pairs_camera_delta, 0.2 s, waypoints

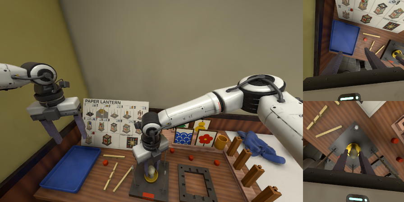R -1 296 475, 0 86 50, 87 -25 43, 40. L -320 146 441, 0 87 50, 96 -14 23, 80. Base. Camera 1374, 0 -87 -50

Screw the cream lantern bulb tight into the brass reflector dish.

R: position x=+0 y=-1 z=+0 rotation rx=+0.0 ry=-23.6 rz=-13.6 | L: position x=+0 y=+0 z=+0 | base forward=+0 left=+0 turn_left=+0.0
